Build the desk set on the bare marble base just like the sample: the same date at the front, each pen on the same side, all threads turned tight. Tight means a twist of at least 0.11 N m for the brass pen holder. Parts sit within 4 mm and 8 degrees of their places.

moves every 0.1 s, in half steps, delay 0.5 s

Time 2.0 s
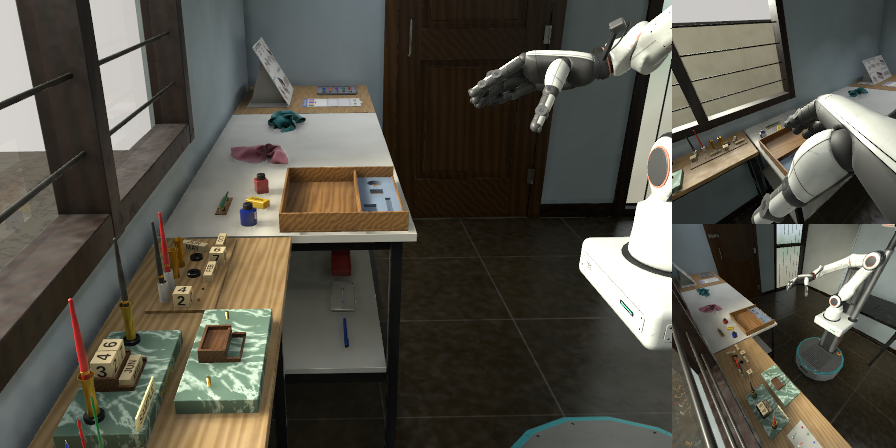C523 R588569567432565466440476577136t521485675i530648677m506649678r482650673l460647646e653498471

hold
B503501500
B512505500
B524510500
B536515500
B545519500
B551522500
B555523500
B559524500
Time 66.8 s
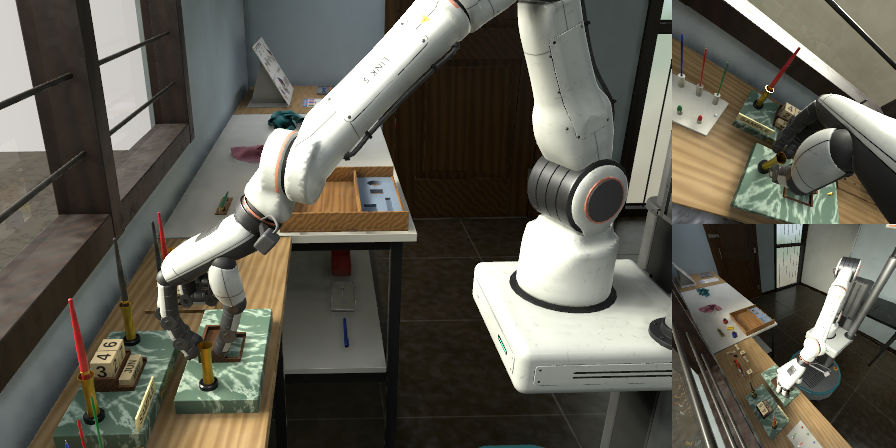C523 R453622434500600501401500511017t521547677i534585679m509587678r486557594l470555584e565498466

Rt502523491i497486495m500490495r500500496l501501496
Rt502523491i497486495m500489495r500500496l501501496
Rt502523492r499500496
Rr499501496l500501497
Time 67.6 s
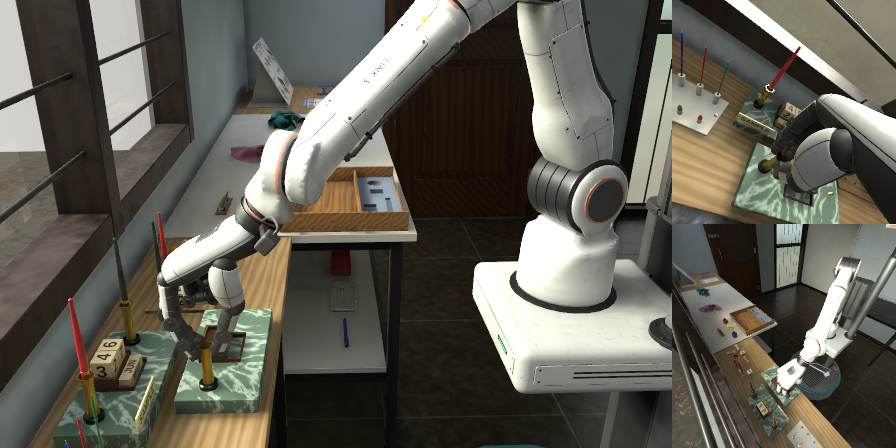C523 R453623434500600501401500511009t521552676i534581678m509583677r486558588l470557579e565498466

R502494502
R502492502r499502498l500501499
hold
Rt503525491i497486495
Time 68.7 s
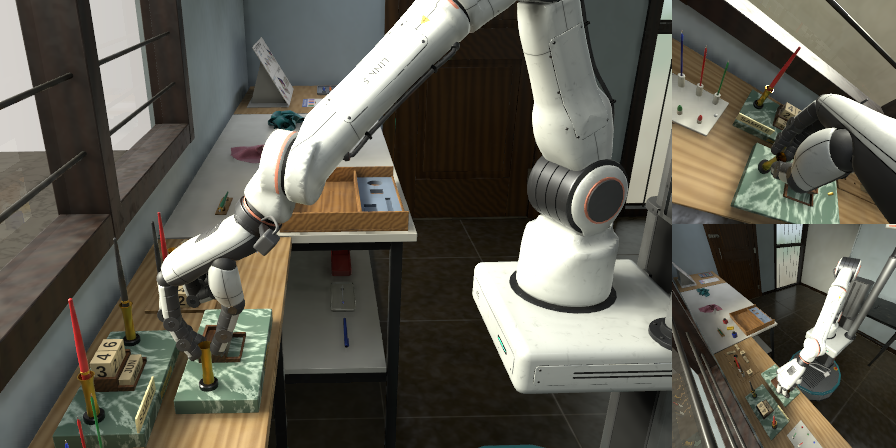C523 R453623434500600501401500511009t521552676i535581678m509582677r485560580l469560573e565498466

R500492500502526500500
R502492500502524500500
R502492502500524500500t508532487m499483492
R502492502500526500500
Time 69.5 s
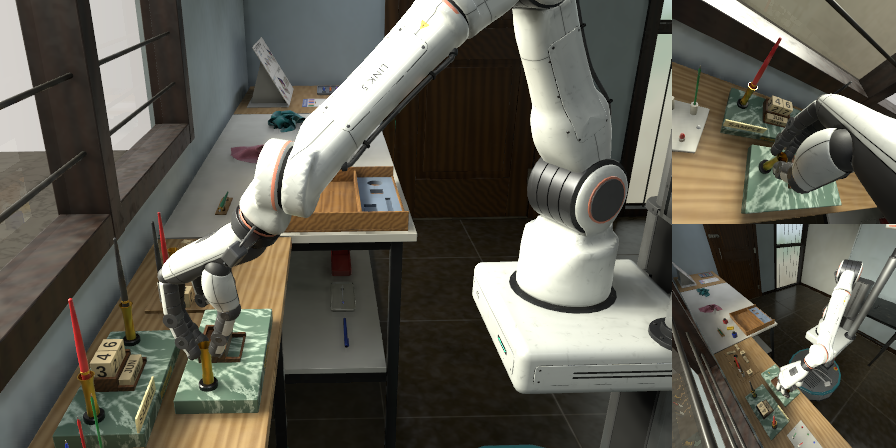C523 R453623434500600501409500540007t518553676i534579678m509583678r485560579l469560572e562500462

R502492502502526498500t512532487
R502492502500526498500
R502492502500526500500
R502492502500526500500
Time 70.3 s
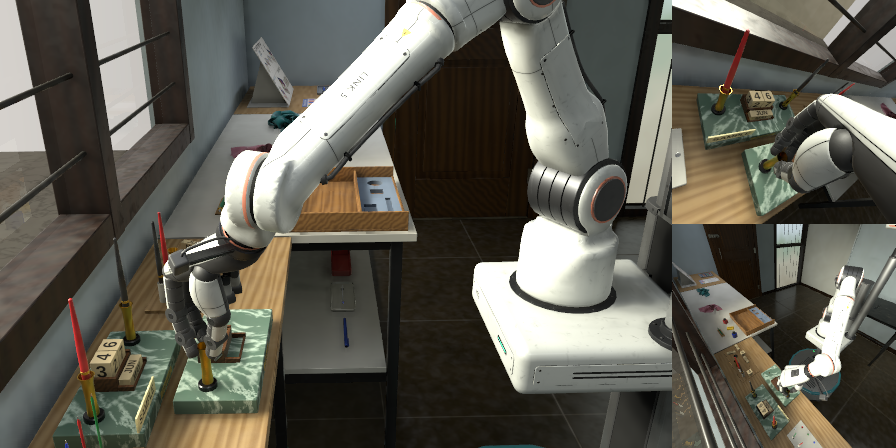C523 R452623433500600500431500572006t517554675i535579678m508583678r485560579l469560572e556504456

R502498502500500500500
Rt516531487
hold
hold
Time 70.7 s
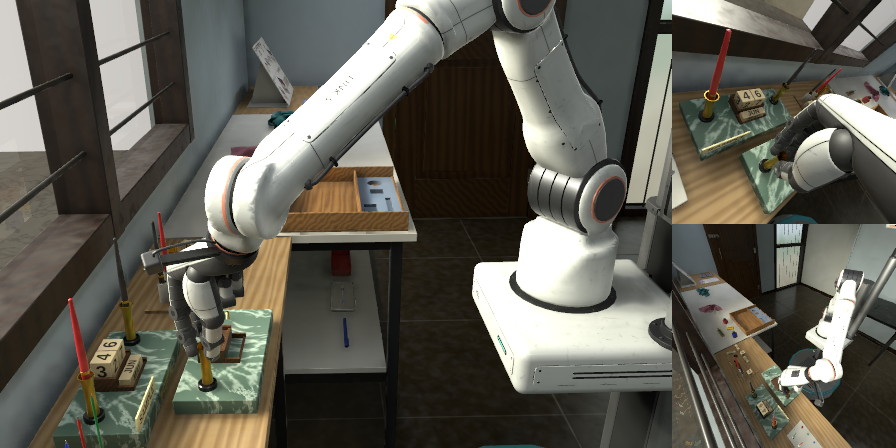C523 R452623433500600500444500583005t516554675i535579678m508583678r485560579l469560572e553506454

Rt512525490i496486494m499485493
R504492504t504510497i498495498m499494498
R504488504500502500500t494500499i500501500m500501500
Rt494499499i500502500m500501500
R504490504500502500500t496499499i500502500m501502499
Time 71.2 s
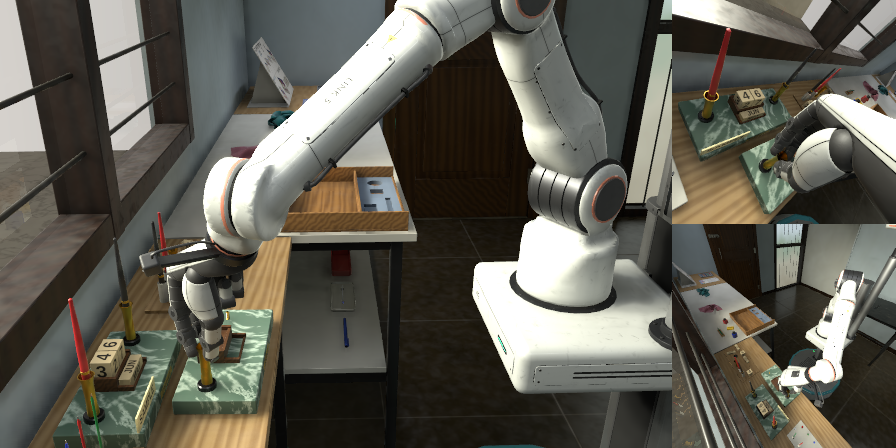C523 R452623433500600500444500583005t518554675i535579678m509583677r485560579l469560572e552506453

Rt498499500i500502500
Rt500497500i499504500m500504500r500499501l500499501
Rt502492500i500508499m500507500r501500505l500497504
Ri499508499m500507500r501498505l501496506
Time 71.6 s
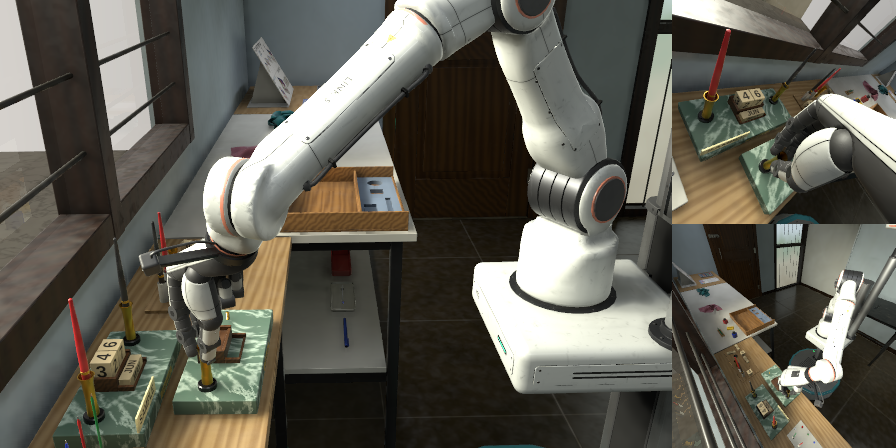C523 R452623433500600500444500583008t522552676i535579678m509584678r485560579l469560572e552506454

Rt502495501i498505500m500502500r500498510l500499505
Rt501499501i499501501m500498501l501500503
Rm500498500r499499506l501500502
Rt501501500i500499500r500500503l501500502
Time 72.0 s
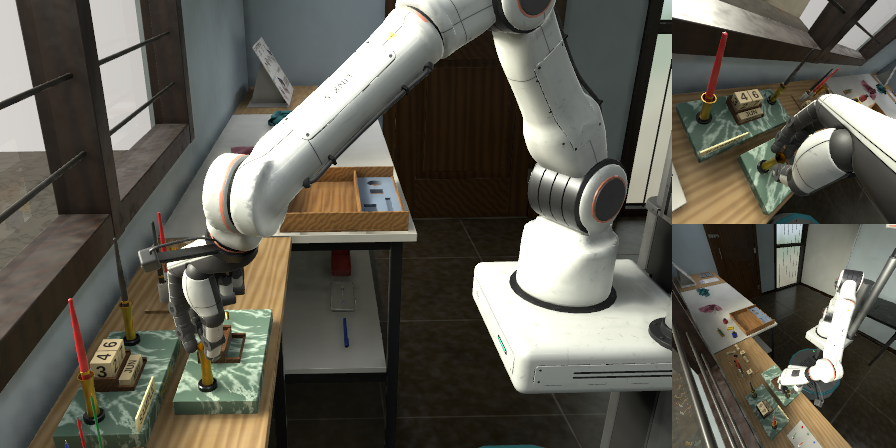C523 R452622433500600500445500583016t518549676i536585678m509587678r486560580l468560573e553506454

Rt501500500r500500502l500500502
Rl500500502
Rr500500501l500500502
Rl501500502
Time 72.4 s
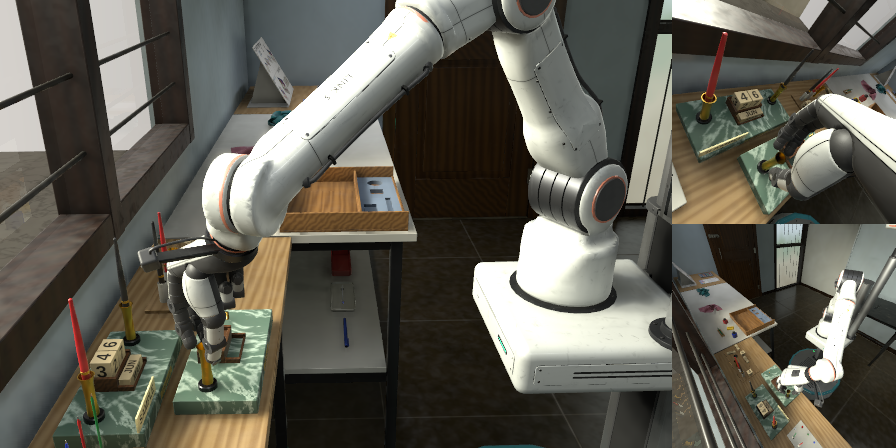C523 R452622433501600500445500583029t520542676i534592678m509592678r486557590l469557579e553506454

hold
Rl501499501
R502498502l500499501
hold
R502500502
hold
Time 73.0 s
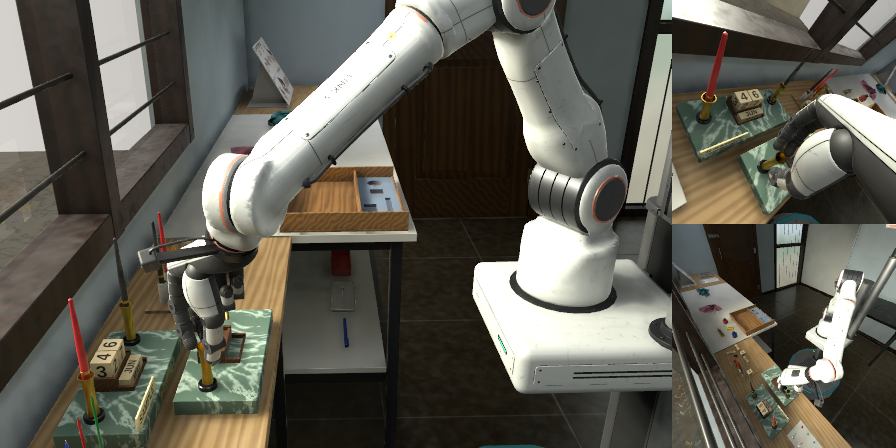C523 R452622433501600500445500583028t521542677i534591678m509591678r486557594l470556584e553506454

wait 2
R504492502
R506486502
R516480507
R528476511
R541476514
R551482516
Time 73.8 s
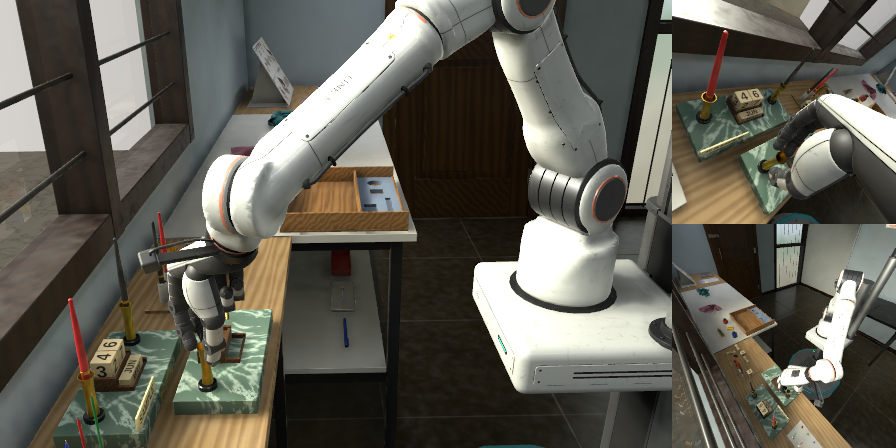C523 R452622433501600500445500583028t521542677i534591678m509591678r486557594l469555584e552506454

R559488521
R563490523
R551492516
R534496511
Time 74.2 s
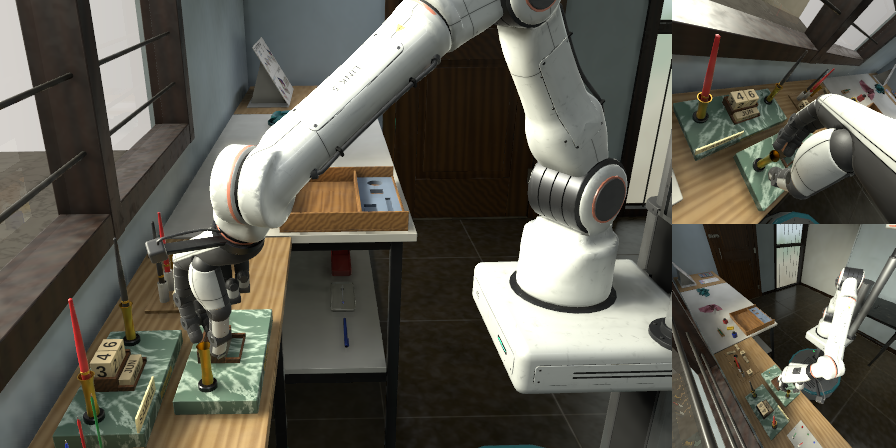C523 R455619434500600500445500583028t521542677i534591678m509591678r486557594l469555584e556504455

R516498507
hold
hold
hold
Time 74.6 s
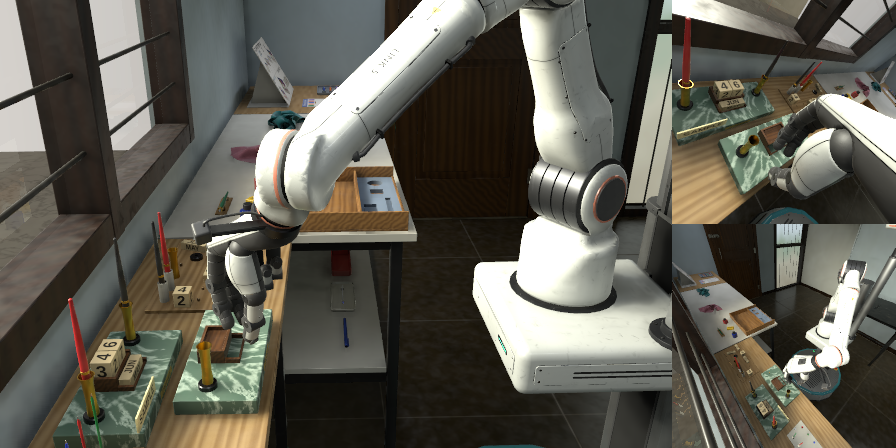C523 R467616438500600500445500583028t521542677i534591678m509591678r486557594l469555584e566499460

Rt500498500i500503501m499499500
Rt500487503i499517504m498490494
Rt500467503i497532503m498474467
Rt500455500i493542499m500473444
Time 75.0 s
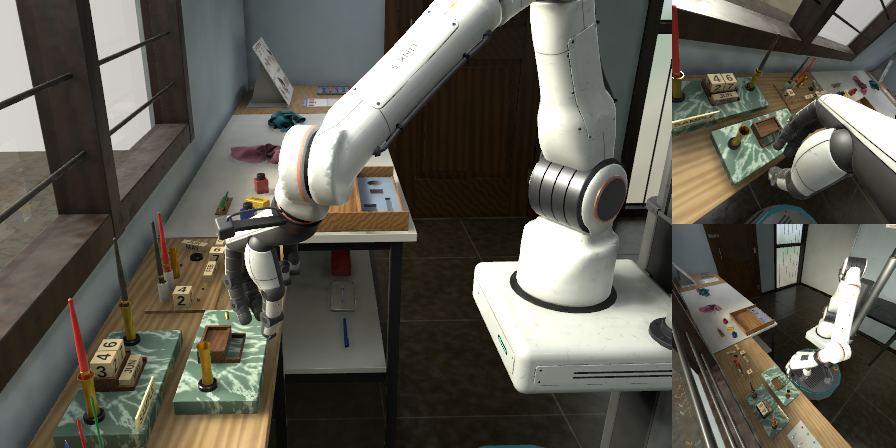C523 R471615439500600500445500583028t521542677i534591678m509591678r486557594l469555584e569497462

Rt501463497i494539495m501486443
Rt501475495i492523495m501497469
Rt500488497i494509497m501499489
Rm501500495
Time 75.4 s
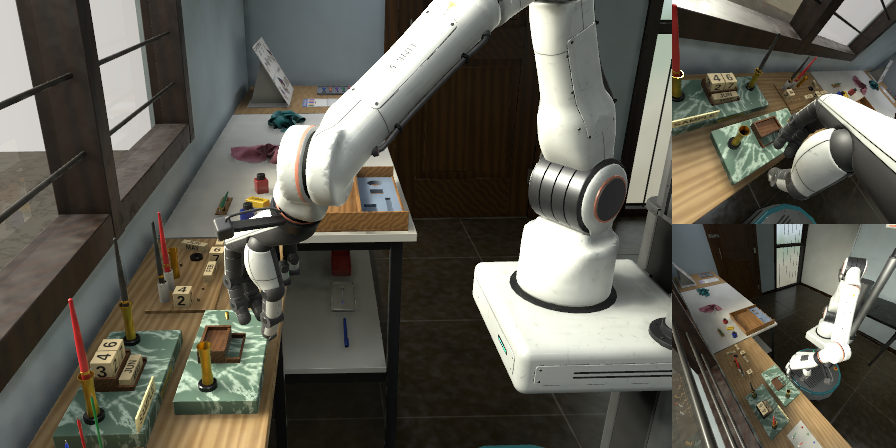C523 R471615439500600500445500583033t521538678i534597680m508588676r486557594l469555584e569497462

hold
hold
R500500506502498500500t500510502i500495502
R499500512502496500500t500511502i500489502
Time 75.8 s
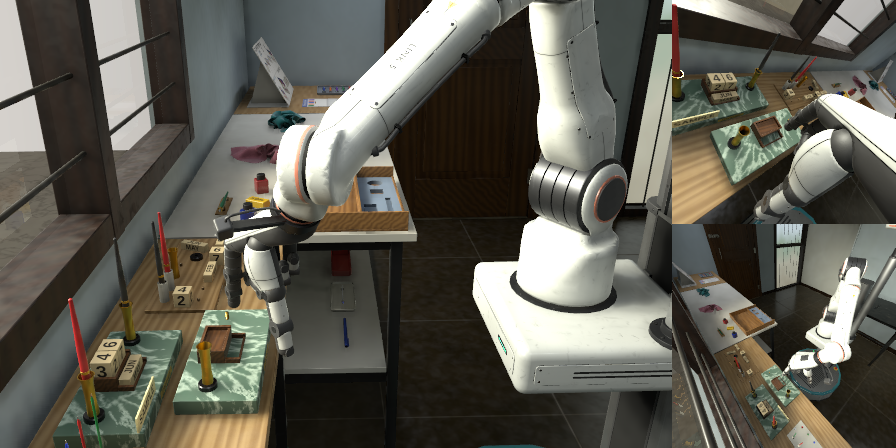C523 R471615439500600500445500583093t522490677i526647677m508561611r486557594l469555584e569497462

R495502522506492500500t500512500i500490501
R491502534508486500500t500510500i500490500
R486504547510482500500t500509500i500489500
R481506563514482501500t500511500i500488500
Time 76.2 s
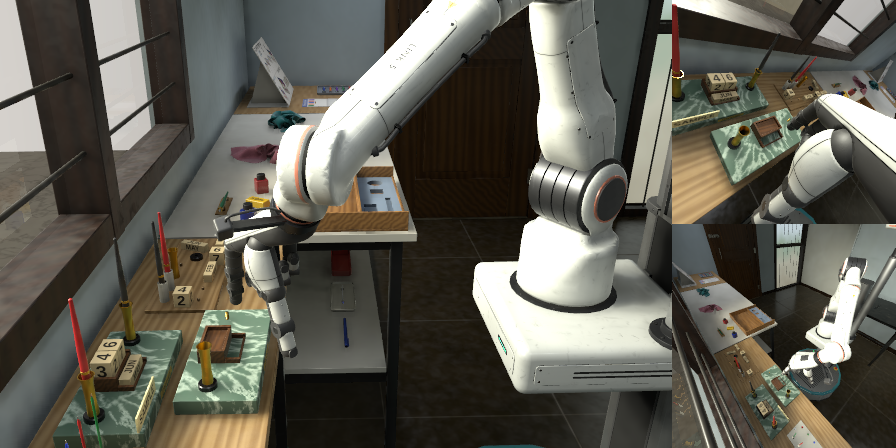C523 R471615439500600500445500583099t521484675i522648676m509561606r486557594l469555584e569497462

R477508579516482501500t500510500i500488500
R472510591518480499500t500510500i500489500
R470510597518480499500t500510500i500488497
R468510599518482499500t500509498i499488490
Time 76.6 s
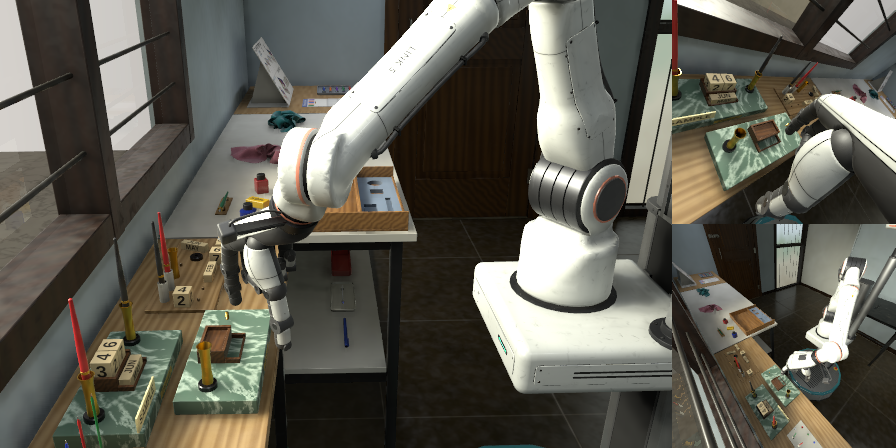C523 R470616444501600505440497580077t522500677i522635678m509561606r486557594l469555584e569497463

R468510601518484497500t500508493i501488481
R468512601518484497500t500509487i502490483
R468512599518482495500t500507485i501497491
R470512599518482495500t500503492i501497497
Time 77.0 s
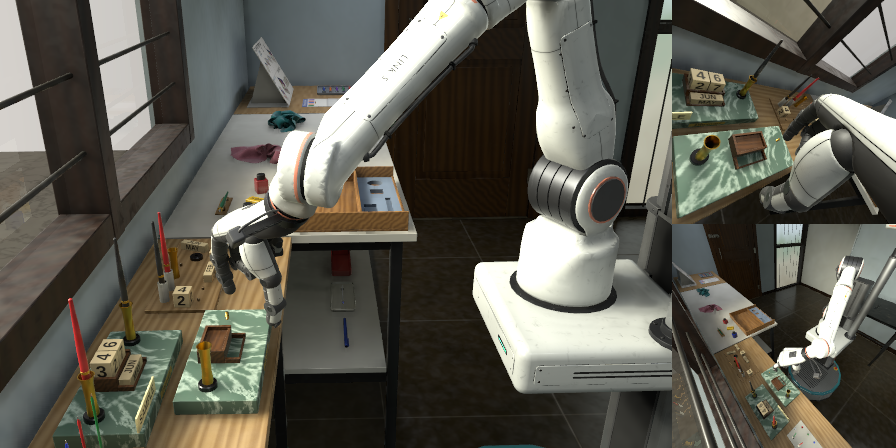C523 R465618460501599516428490569057t522512677i522619678m509561606r486557594l469555584e568497466

R468512599516484495500t501506491i500498499
R468512601516484495500
R468512597518482495500t501503495
R470512597518482493500t501502499
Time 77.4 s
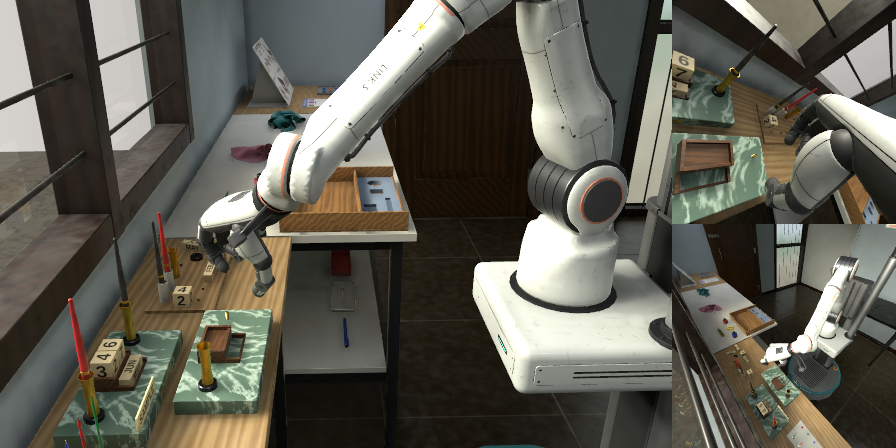C523 R457621482502596528419485557035t522525670i523601659m509561606r486557594l469555584e564498470

R470514599516480491500t500500502i501496499m500500499r500500499
R468514599516480491500t500499500i500500499m499500500r499500500
R470516595516478491500t500501499i500501500r499500500
R472516591516476491500r500500501
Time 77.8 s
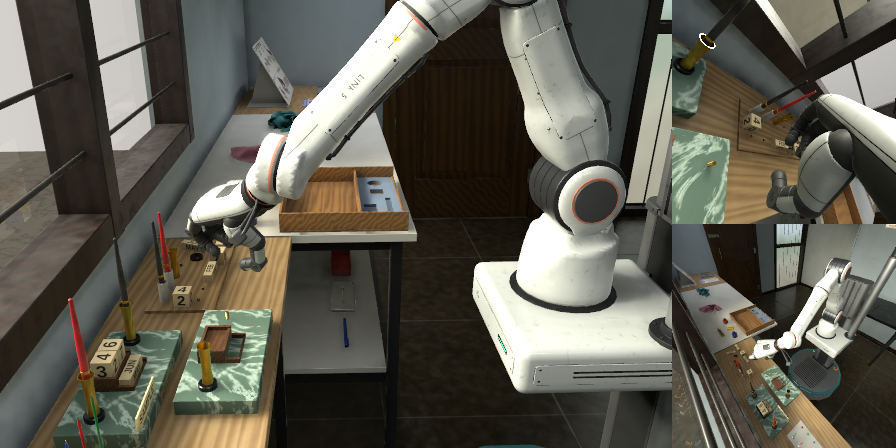C523 R450624504504592540412485544026t523533656i524599657m509561606r486557594l469555584e557500475

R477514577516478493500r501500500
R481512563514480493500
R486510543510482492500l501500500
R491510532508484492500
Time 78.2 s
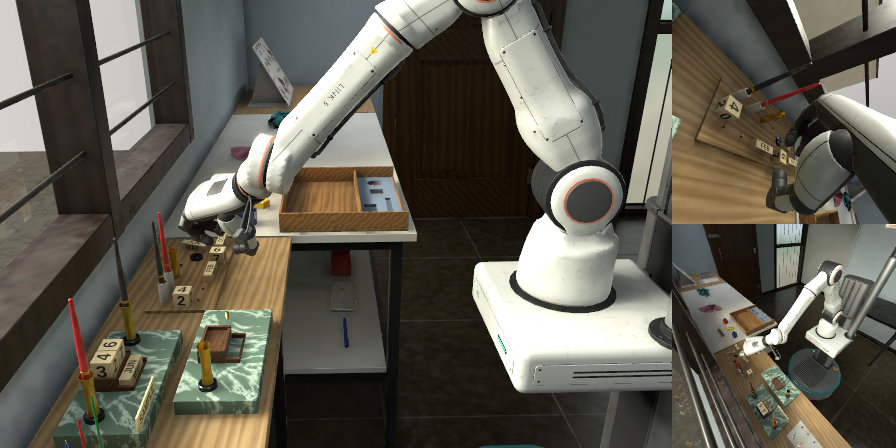C523 R443627525505586551405488529024t523534656i524596656m509561605r486557594l469555584e550504481

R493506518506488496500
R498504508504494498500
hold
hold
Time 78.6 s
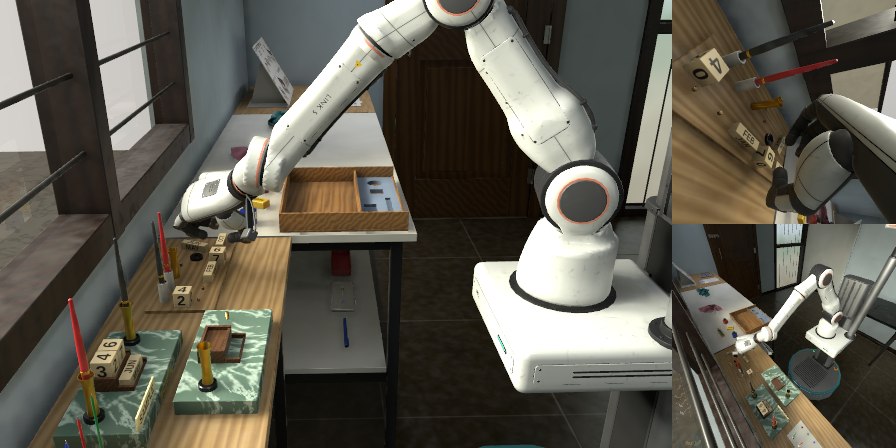C523 R438631543503579561401494512024t523535655i524598656m508561606r486557594l469555584e544508488

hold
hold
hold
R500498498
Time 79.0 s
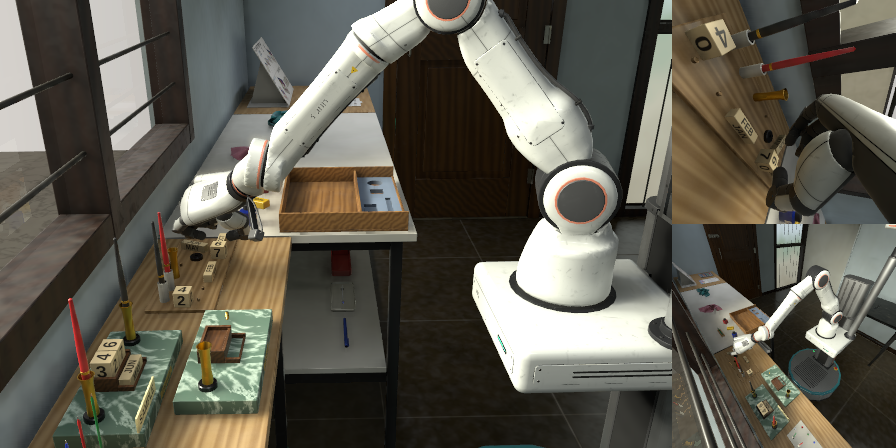C523 R436633548501576565400499504024t523535655i524598656m508561606r486557594l470555584e542510491

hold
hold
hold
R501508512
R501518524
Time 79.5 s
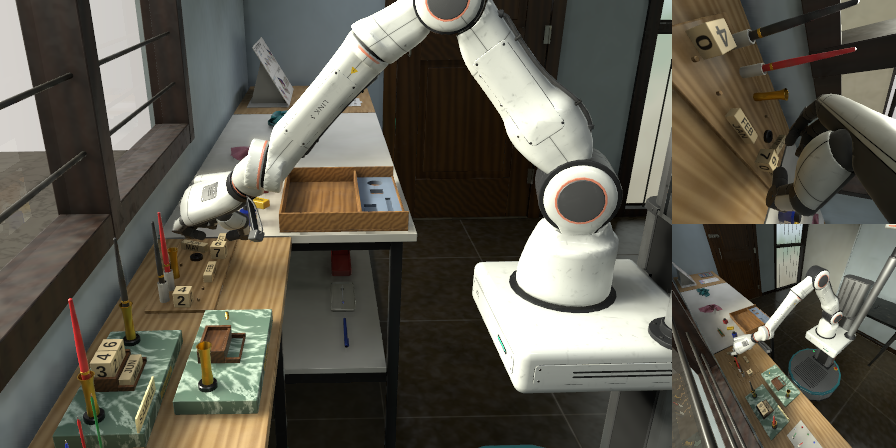C523 R436633548501576565400498503024t523535655i524598656m508561606r486557594l470555584e542510491

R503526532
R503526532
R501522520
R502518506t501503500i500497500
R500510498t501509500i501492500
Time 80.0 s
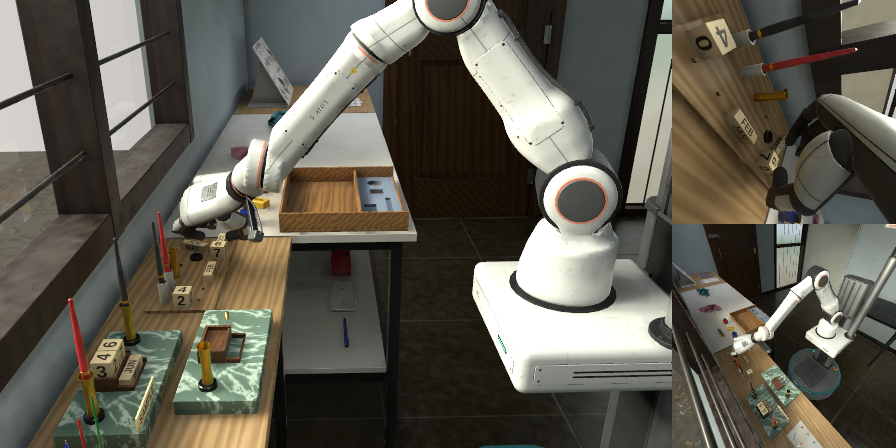C523 R436633548501576565400498503024t523535655i524598656m508561606r486557594l470555584e542510491

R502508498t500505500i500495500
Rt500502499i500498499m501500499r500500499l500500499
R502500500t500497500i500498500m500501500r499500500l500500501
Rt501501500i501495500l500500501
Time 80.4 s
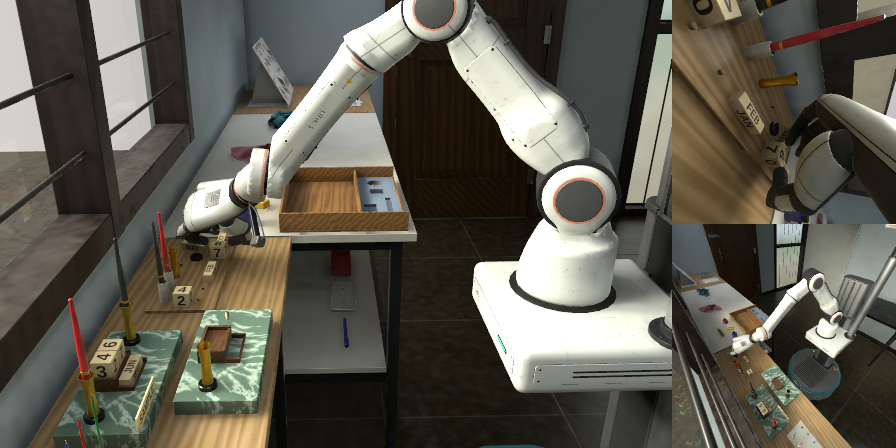C523 R436639554501576565400499504024t523535655i524598656m508561606r486557594l470555584e538514495

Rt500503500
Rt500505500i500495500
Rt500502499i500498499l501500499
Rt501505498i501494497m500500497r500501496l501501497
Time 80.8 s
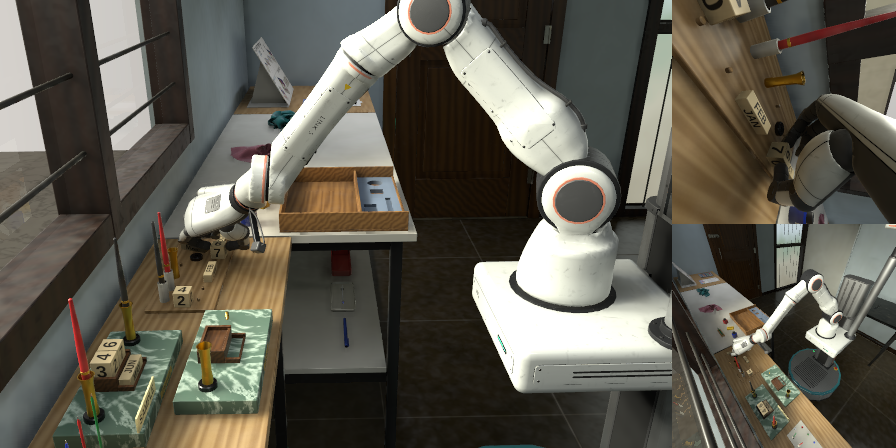C523 R436641554501576565400499504015t524541654i524593656m509561605r486557594l470555584e537515495

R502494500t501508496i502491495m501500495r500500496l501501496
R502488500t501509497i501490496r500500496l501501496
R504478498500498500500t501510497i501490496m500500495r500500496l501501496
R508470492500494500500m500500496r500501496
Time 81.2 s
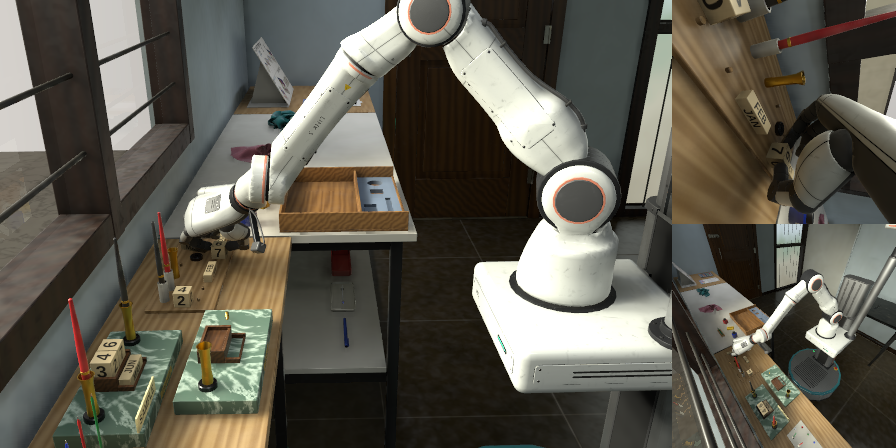C523 R436641554501576565400498503013t524542655i525590657m508562605r485557594l470555585e537515495

R521466479500486500500m500500496r500501496l500501497
R536468464500476500500m500500496r500501496l500501497
R542472452500472500500m500500496r500501496l500501497
R544478446498472500500m500500496r500501496l500501497
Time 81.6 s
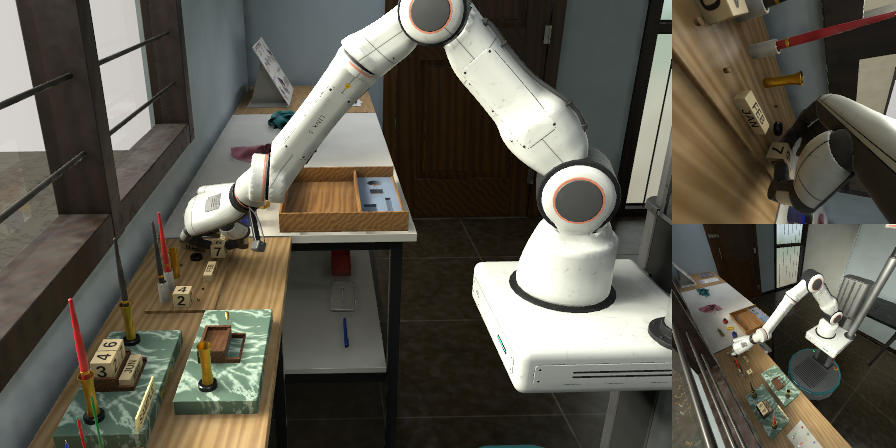C523 R436640554501576565400498503011t524543654i525589656m509562601r486557590l470556581e538514495

R542482444498474500500m500501496r500501497l500501497
R543484442498474498500
R541484438498472498500m500502498r499502498
R541486434498470500500
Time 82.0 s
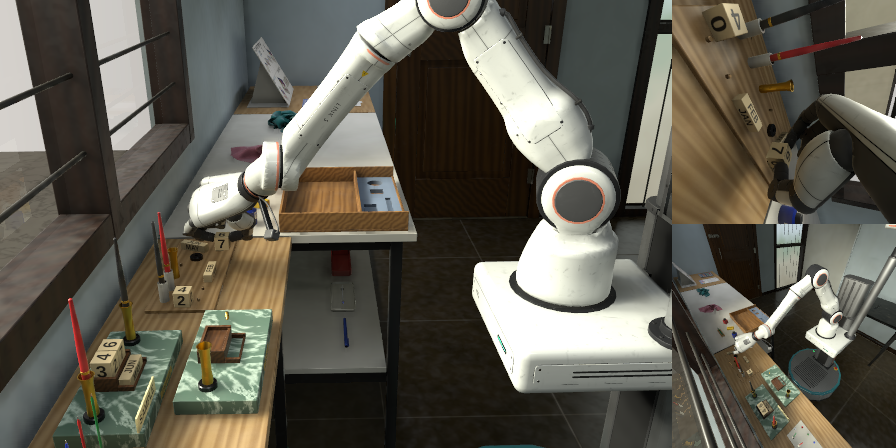C523 R439634550494576565400498493011t524543654i525589656m509562595r486558585l470558576e545508493

R539486430498470500500
R537486424498468498500
R534486417498466498500
R530490417496464498500
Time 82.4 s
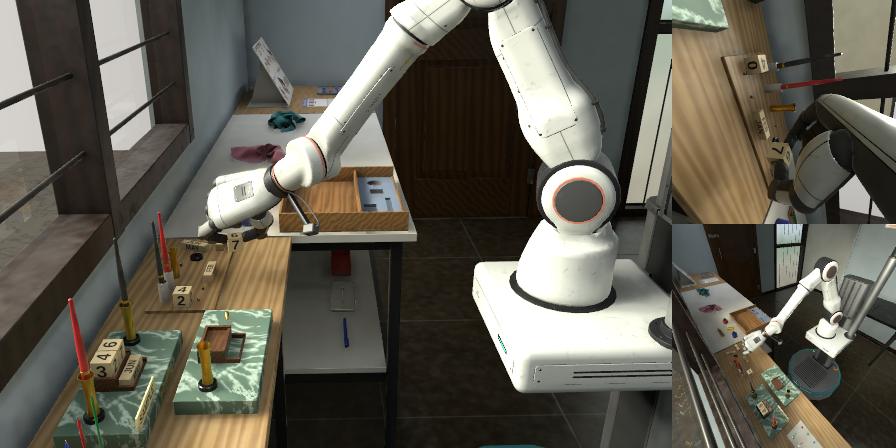C523 R447629537481576562404498472012t524543654i525589656m509563590r486559581l469559573e557501490

R526490415496462498500
R520492415498462498500
R514494415498462500500
R508494418496462500500
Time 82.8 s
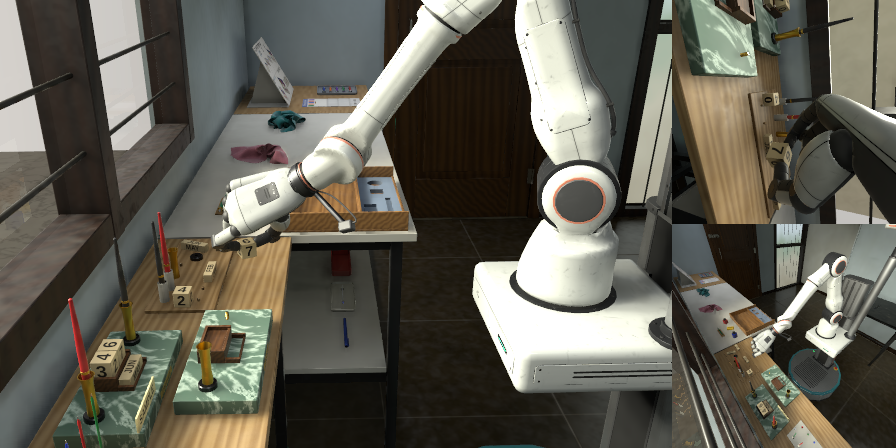C523 R455626522467576557413499451012t524543654i525589656m509564589r485560580l469560572e568496486

R501496420496462498500
R495498420498460498500
R489500423498460498500
R485500427496460500500
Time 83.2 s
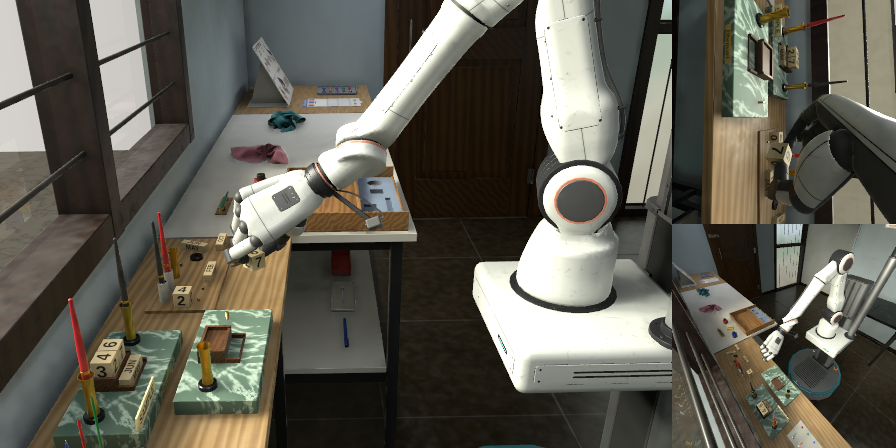C523 R460624503453576546430499429012t524543654i525589656m509564589r485560580l469560572e576494483

R479504431496462500500
R473506435498462500500
R469510441498462498500
R468516449498462498500
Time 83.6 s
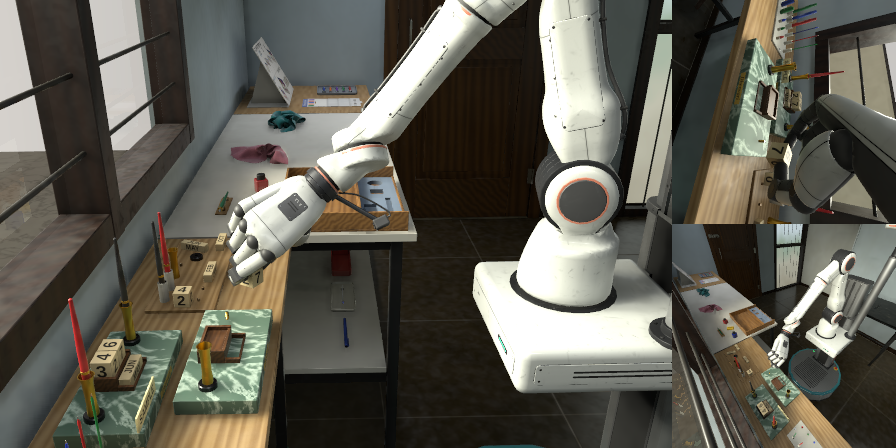C523 R460623485443576531452500412012t524543654i525589656m509564589r485560580l469560572e576494482

R476518465498468500500
R483518479496476500500
R490512490496486500500
R496508496
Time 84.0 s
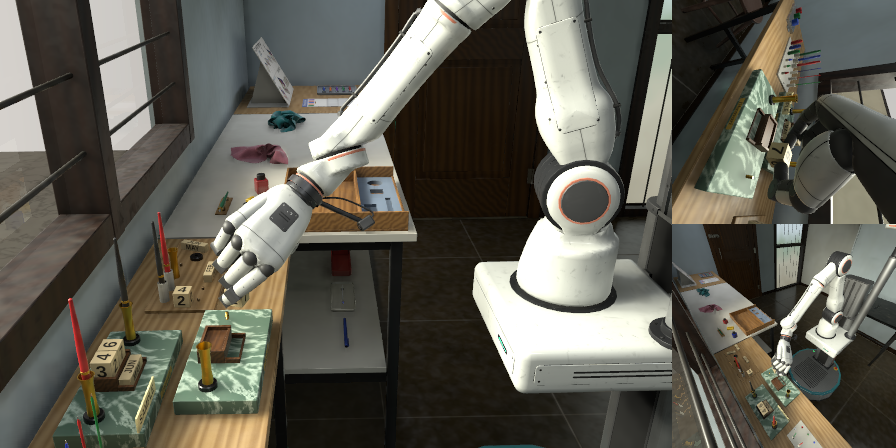C523 R455624469437577514478500402012t524543654i525589656m509564589r485560580l469560572e569496482

hold
R502500500500500502500
hold
hold
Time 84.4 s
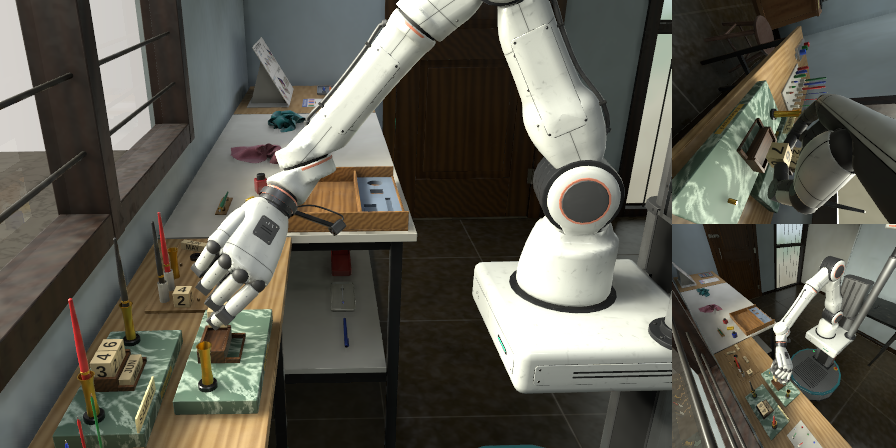C523 R449627460437577499501499400012t524543654i525589656m509564589r485560580l469560572e557500484

hold
R500502502500500502500
R500508504500502506500
R500510504
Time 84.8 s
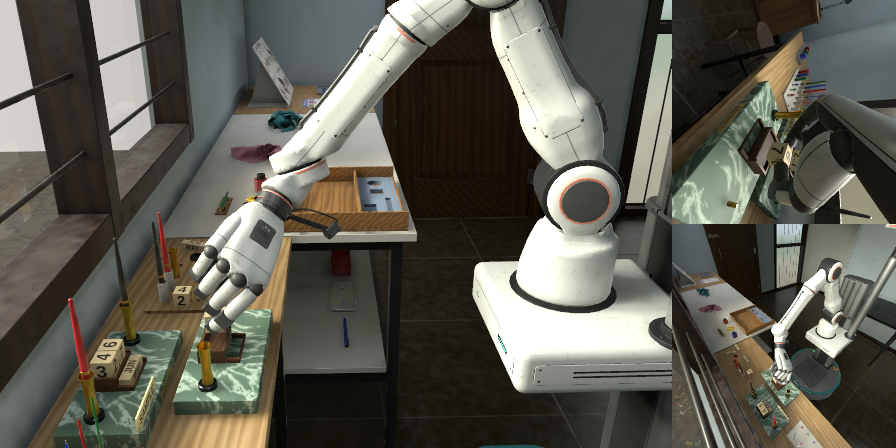C523 R449629459437577497503498400012t524543654i525589656m509564589r485560580l469560572e555501484

R500508502
R500506502
R498506502
R498506502
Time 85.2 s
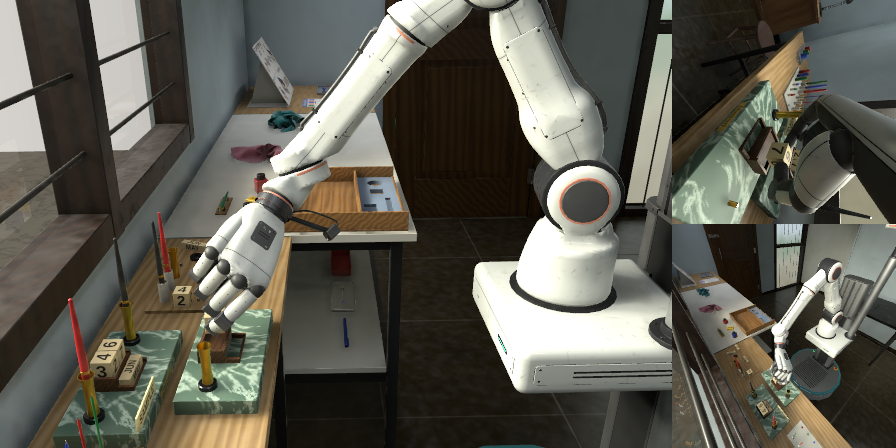C523 R448629460436576497503499400012t524543654i525589656m509564589r485560580l469560572e555502484

R502508502
R502506504
hold
hold
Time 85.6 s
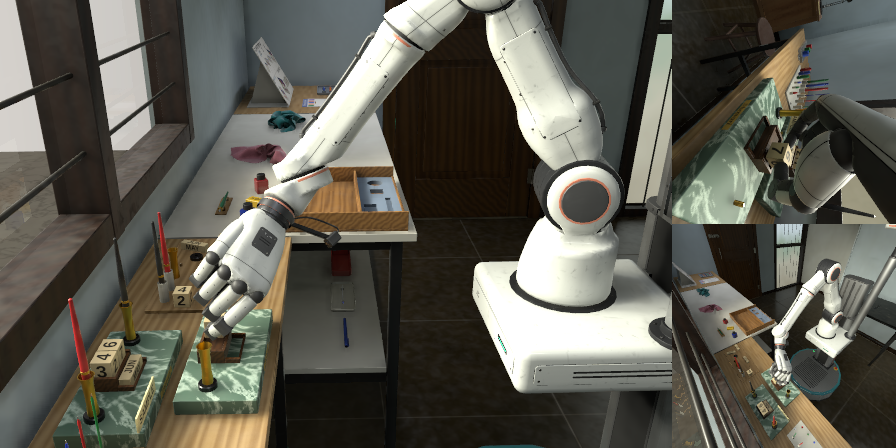C523 R448632460434575497503499400012t524543654i525589656m509564589r485560580l469560572e553502484

R502500500i502491497
Rt500504499i501496499
R502498500t500499500i500499500
Ri499501500
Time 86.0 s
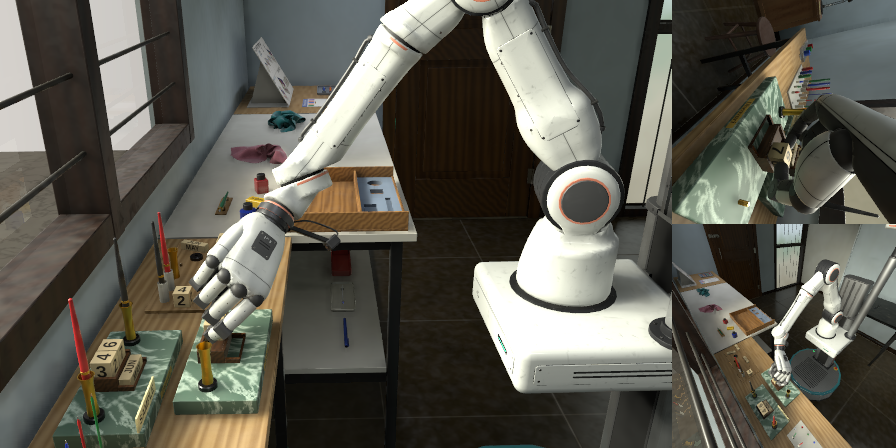C523 R448633460434575497503499400012t524543654i525589656m509564589r485560580l469560572e552503485

Rt500499500i500502500
Rt500498500
Rt500497500i500503499
Rt500494500i499506500m500498507r500497504l500500503
Rt500496500m500499508r500497509l501497507
Rm500500508l500498504
Rm500500508r500500503l501498506
R502494500m500499507r500500503l501499506
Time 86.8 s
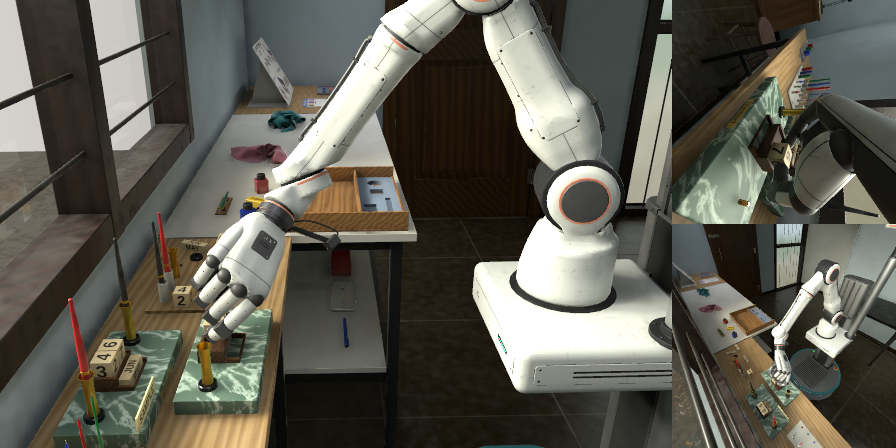C523 R448633460434575497503499400016t524541654i525591656m509564589r485560580l469560572e552503485

R502488500m500499505l501499505
R502476502m500499503r500500503
R504468504r500500503l501500501
R511466519500502500500r500500503
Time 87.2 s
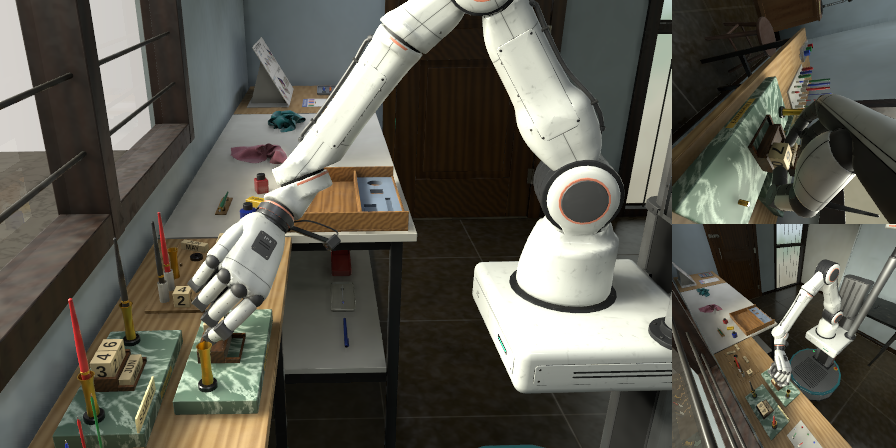C523 R448633460434575497503499400023t524536654i524597656m509563597r485557588l469557578e552503485

R519470535500506500500t500503500i500497500
R522474555498508500500t500502500i500499500
R523480573500510500500t500505499i501496498m500500497r500500498l500500498
R518486589500510500500t500503500i500497500m500501500r500500501l500499500
